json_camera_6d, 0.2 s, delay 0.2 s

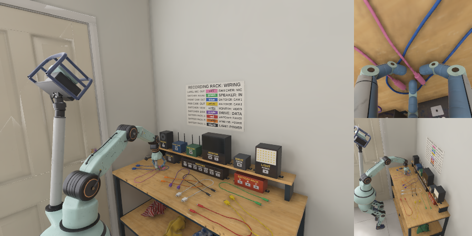R -147 415 1478, 16 96 24, 13 -26 96, 29, tips 0 -22 132, 19 11 133, -20 11 133. Base. Camera 628, -5 -99 -15
{"arm": {"position": [-0.147, 0.415, 1.478], "rotation": [-0.978, 0.123, 0.166, 0.130, -0.258, 0.958], "gripper": 0.029, "thumb": [0.000, -0.022, 0.132], "index": [0.019, 0.011, 0.133], "middle": [-0.020, 0.011, 0.133]}, "base": [0.000, 0.000, 0.000]}

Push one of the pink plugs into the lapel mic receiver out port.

{"arm": {"position": [-0.147, 0.417, 1.479], "rotation": [-0.978, 0.123, 0.166, 0.130, -0.260, 0.957], "gripper": 0.013, "thumb": [0.000, -0.016, 0.133], "index": [0.012, 0.007, 0.133], "middle": [-0.012, 0.007, 0.133]}, "base": [0.000, 0.000, 0.000]}
